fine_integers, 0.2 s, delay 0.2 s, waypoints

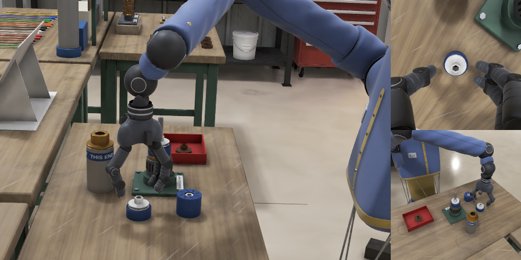R 733 301 81, 0 0 -100, -79 -61 0, 71, tips 0 -48 177, 15 46 178, -15 46 178. Camera 491 1727 750, 7 -94 -34, -99 -9 5
73342,30102,8147,28143,-13923,53,7098,0,-4768,17674,1517,4569,17801,-1517,4592,17805

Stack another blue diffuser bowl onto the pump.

73372,30110,6640,28137,-13919,45,7163,0,-4821,17676,1517,4638,17806,-1517,4663,17809
